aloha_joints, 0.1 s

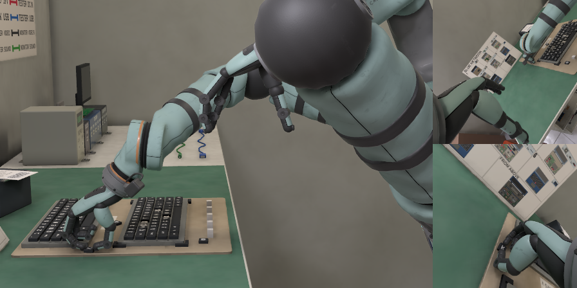R joints 128 44 -107 89 91 -64 98, 669 -48 825, 0 0 -100, 100 3 0, 5, tips 14 27 90, 15 52 92, 5 36 63. L joints 147 78 -66 132 150 -122 132, 384 129 1064, 0 0 -100, -100 0 0, 81, tips 13 10 103, 18 -89 104, 3 -90 105. Torso joints 90. Base. Camera 274 975 1183, 17 -97 -17, -98 -17 -1
[2.573, 1.353, -1.144, 2.310, 2.624, -2.135, 2.298, 1.00, 0.013, 0.010, 0.103, 0.018, -0.089, 0.104, 0.003, -0.090, 0.105, 2.227, 0.772, -1.864, 1.545, 1.592, -1.118, 1.706, 0.06, 0.014, 0.027, 0.090, 0.015, 0.052, 0.092, 0.005, 0.036, 0.063, 0.090, 0.000, 0.000, 0.000]

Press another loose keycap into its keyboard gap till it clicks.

[2.571, 1.353, -1.144, 2.309, 2.622, -2.135, 2.297, 1.00, 0.013, 0.010, 0.103, 0.018, -0.089, 0.104, 0.003, -0.090, 0.105, 2.226, 0.770, -1.864, 1.541, 1.592, -1.117, 1.705, 0.05, 0.014, 0.026, 0.089, 0.016, 0.049, 0.092, 0.005, 0.036, 0.062, 0.090, 0.000, 0.000, 0.000]
